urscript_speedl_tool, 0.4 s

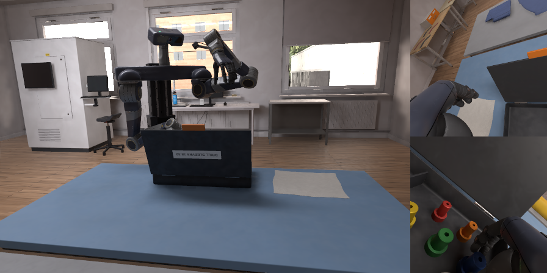R -176 429 1273, -2 98 -20, -11 -20 -97, 29, tips 15 24 124, 24 68 126, 7 69 125, -10 43 56, -22 42 51. L 73 26 1279, 0 100 0, -41 0 91, 96, tips 15 12 123, 21 -106 124, 4 -106 125, -13 -107 122, -28 -104 102. Base. Camera 470, -1 21 98, 100 3 0

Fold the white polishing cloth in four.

speedl(in_tool([-0.002, 0.020, -0.089, 0.00, 0.00, -0.01]), a=5) # right
rq_move(149) # right
set_thumb([0.000, -0.004, 0.000]) # right
set_index([0.000, 0.006, 0.000]) # right
set_middle([0.000, 0.005, 0.000]) # right
set_ring([0.000, -0.002, 0.013]) # right
set_little([0.002, -0.005, 0.008]) # right
speedl(in_tool([0.000, 0.000, 0.000, 0.00, 0.00, 0.00]), a=5) # left
rq_move(0) # left
set_thumb([0.000, 0.000, 0.000]) # left
set_index([0.000, 0.000, 0.000]) # left
set_middle([0.000, 0.000, 0.000]) # left
set_ring([0.000, 0.000, 0.000]) # left
set_little([0.000, 0.000, 0.000]) # left
set_base([0.000, 0.000, 0.000])
